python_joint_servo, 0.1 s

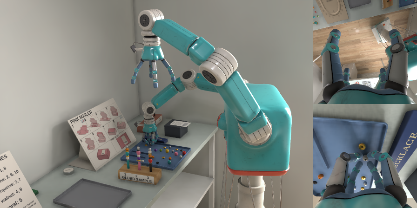R joints 85 55 -111 70 -68 57 -7, 542 -373 845, -1 0 -100, -86 -51 1, 19, tips 0 -17 123, 17 0 123, 0 16 123, -16 0 123. L joints 150 61 -116 65 -41 115 -45, 401 288 1399, 1 0 -100, 25 -97 1, 126, tips 0 73 123, 73 0 123, 0 -73 123, -73 0 123. Torso joints 463. Base. Camera 203 1512 1713, 15 -94 -31, -99 -14 -4
right.servo_j([1.481, 0.954, -1.946, 1.215, -1.184, 0.993, -0.129])
right.gripper.move(0.019)
right.move_thumb(0.000, -0.017, 0.123)
right.move_index(0.017, 0.000, 0.123)
right.move_middle(0.000, 0.016, 0.123)
right.move_ring(-0.016, 0.000, 0.123)
left.servo_j([2.621, 1.060, -2.016, 1.129, -0.722, 2.009, -0.793])
left.gripper.move(0.126)
left.move_thumb(0.000, 0.073, 0.123)
left.move_index(0.073, 0.000, 0.123)
left.move_middle(0.000, -0.073, 0.123)
left.move_ring(-0.073, 0.000, 0.123)
torso.move(0.463)
base.move(0.000, 0.000, 0.000)

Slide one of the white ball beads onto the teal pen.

right.servo_j([1.468, 0.945, -1.945, 1.204, -1.188, 0.982, -0.129])
right.gripper.move(0.011)
right.move_thumb(0.000, -0.012, 0.123)
right.move_index(0.013, 0.000, 0.123)
right.move_middle(0.000, 0.012, 0.123)
right.move_ring(-0.012, 0.000, 0.123)
